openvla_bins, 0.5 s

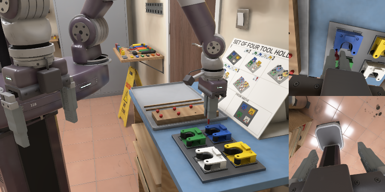R -181 57 462, 4 93 37, -59 32 -74, 94. L 216 58 805, 5 93 37, 24 35 -91, 11. Base. Camera 444, -4 -93 -37

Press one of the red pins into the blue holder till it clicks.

128 128 128 128 128 128 255 127 132 129 128 128 128 0 128 128 128
